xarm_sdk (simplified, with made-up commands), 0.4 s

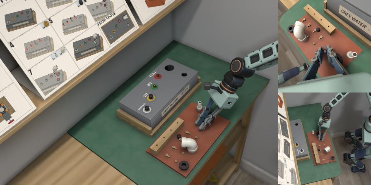R 471 168 837, 9 53 -85, 99 -16 0, 16. Base. Camera -160 704 1871, 64 -28 -71, -49 -87 -10
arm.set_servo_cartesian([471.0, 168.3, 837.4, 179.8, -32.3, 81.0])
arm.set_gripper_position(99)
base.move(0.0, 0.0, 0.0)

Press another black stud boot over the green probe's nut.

arm.set_servo_cartesian([474.6, 168.6, 843.4, 179.8, -32.3, 79.9])
arm.set_gripper_position(0)
base.move(-0.1, 0.0, 0.0)
